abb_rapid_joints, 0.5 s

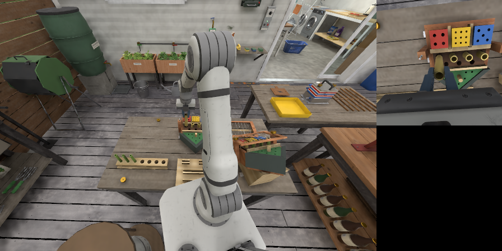R joints 4 28 109 0 43 15, 562 -32 200, 0 0 -100, -32 -95 0, 21. Torso joints 562. Base. Head -17 50. Camera -2 127 789, 62 -19 -76, -29 -96 0
MoveAbsJ [3.6,28.1,108.6,-0.1,43.4,15.1], vmax, fine, tool0;
g_MoveTo 20.9;
Set_torso [562.1];
Set_base [0.0,0.0,0.0];
Set_head [-17.1,49.7];

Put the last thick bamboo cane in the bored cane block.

MoveAbsJ [3.6,28.7,109.0,-0.1,42.4,15.2], vmax, fine, tool0;
g_MoveTo 14.9;
